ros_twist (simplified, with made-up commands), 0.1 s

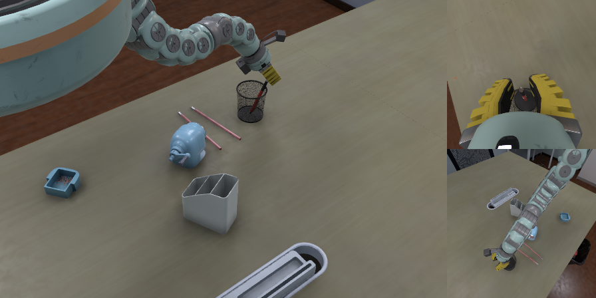R 665 -172 147, 46 -32 -82, -63 -78 -5, 27. Camera -416 -617 946, 64 35 -69, 49 -87 1

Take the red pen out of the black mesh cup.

twist: {linear: {x: 0.000, y: 0.008, z: -0.071}, angular: {x: 0.01, y: 0.04, z: -0.02}}
gripper: {position: 0.000}
